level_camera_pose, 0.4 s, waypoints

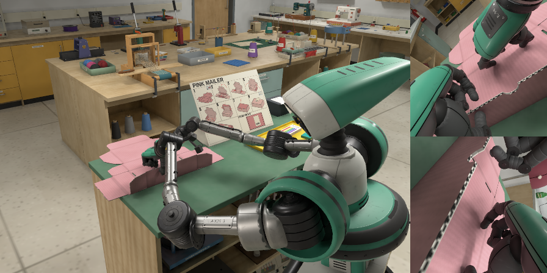R -175 724 1279, -25 88 40, -85 0 -52, 40, tips 14 9 115, 15 85 117, 6 43 75, -10 40 66, -21 39 60. L -173 683 1143, -7 99 10, 61 12 -79, 8, tips 17 -31 105, 18 -63 106, 6 -44 69, -10 -41 61, -21 -40 56. Base. Camera 734, 0 43 90, 100 0 0
R456681570475588540415500448040t500500500i500500500m500500500r500500500l500500500 L457671536493599510561512421008t500500500i500500500m500500500r500500500l500500500 B500500500

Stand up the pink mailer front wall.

R457687570477589539415501448038t508502500i502499501 L458671533496600507560508421000t500492498i501506499m500500499r500500499l500500499
